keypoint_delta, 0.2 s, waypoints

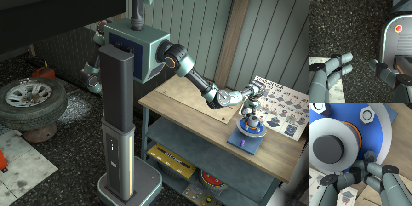R 654 1047 1228, 1 100 -1, -100 1 5, 0, tips 0 8 134, 12 -7 136, -12 -9 137. L -289 1368 1513, -11 99 6, 73 12 -67, 30, tips 0 24 145, 12 -23 147, -12 -23 147. Base. Camera 2028, 4 62 79, 100 -6 0

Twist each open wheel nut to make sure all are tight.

R498494500504499503494499503t500477511i500521510m500523509 L499500501504501497498500503t500500500i500500500m500500500
